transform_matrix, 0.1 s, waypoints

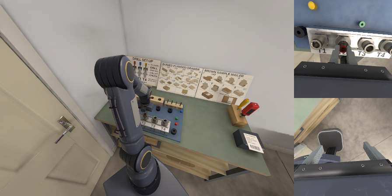R 391 -278 1197, 0 0 -100, 0 -100 0, 110. L 273 432 983, 0 0 -100, 57 -82 0, 18. Base. Head 54 45. Camera 20 66 1597, 42 57 -71, 80 -59 0
right matrix: 1.000 0.000 -0.002 0.391 0.000 -1.000 0.001 -0.278 -0.002 -0.001 -1.000 1.197; gripper: 0.110
left matrix: 0.820 0.573 0.000 0.273 0.573 -0.820 -0.001 0.432 -0.001 0.001 -1.000 0.983; gripper: 0.018
base: 0.000 0.000 0.000
head: 0.934 0.784

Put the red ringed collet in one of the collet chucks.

right matrix: 1.000 0.000 -0.001 0.391 0.000 -1.000 0.001 -0.278 -0.001 -0.001 -1.000 1.197
left matrix: 0.815 0.580 -0.004 0.273 0.580 -0.815 0.000 0.432 -0.003 -0.002 -1.000 0.978; gripper: 0.000
base: 0.000 0.000 -0.001
head: 0.932 0.783
